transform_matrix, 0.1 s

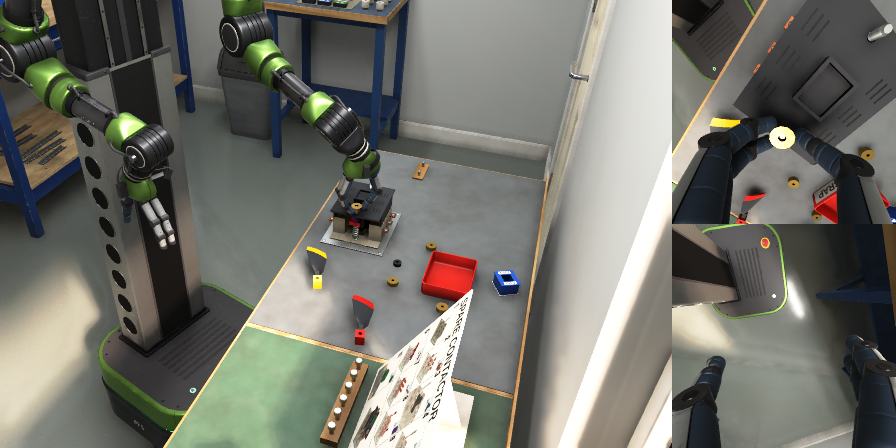R 175 -201 889, 4 -1 -100, 100 -5 4, 126, tips 0 -75 146, 12 74 147, -12 74 147. L 469 203 860, -3 -4 -100, 61 79 -5, 18, tips 0 18 145, 12 -16 146, -12 -17 146. Base. Camera 1186 -874 1732, -48 66 -58, 80 60 2
right matrix: 0.052 0.998 0.042 0.175 0.999 -0.052 -0.015 -0.201 -0.012 0.043 -0.999 0.889; gripper: 0.126; thumb: 0.000 -0.075 0.146; index: 0.012 0.074 0.147; middle: -0.012 0.074 0.147
left matrix: -0.791 0.610 -0.031 0.469 0.611 0.790 -0.043 0.203 -0.002 -0.053 -0.999 0.860; gripper: 0.018; thumb: 0.000 0.018 0.145; index: 0.012 -0.016 0.146; middle: -0.012 -0.017 0.146
base: 0.000 0.000 0.000

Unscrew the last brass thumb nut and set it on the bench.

right matrix: 0.052 0.998 0.043 0.175 0.999 -0.051 -0.015 -0.201 -0.012 0.044 -0.999 0.889
left matrix: -1.000 0.012 0.000 0.468 0.012 0.999 -0.053 0.203 -0.001 -0.053 -0.999 0.861; gripper: 0.003; thumb: 0.000 0.008 0.141; index: 0.012 -0.009 0.143; middle: -0.012 -0.009 0.143
